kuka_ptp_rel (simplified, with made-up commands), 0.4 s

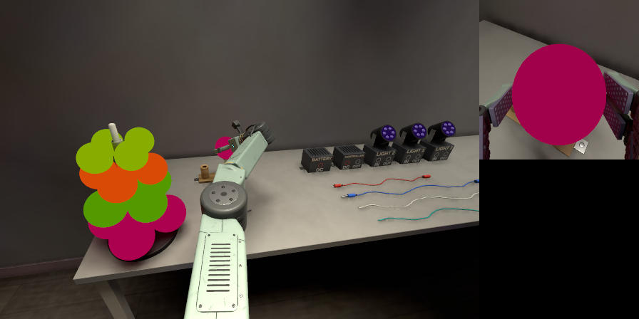R joints 0 93 90 31 142 68 -72, 1090 -91 156, 73 43 -53, 50 -86 0, 92. Torso joints 611. Base. Head -9 30. Camera 245 -14 586, 86 -14 -50, -16 -99 0

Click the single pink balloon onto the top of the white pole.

PTP_REL {A1 0.78, A2 1.60, A3 -0.68, A4 -1.68, A5 -0.94, A6 0.40, A7 2.07}
GRIP(90.3)
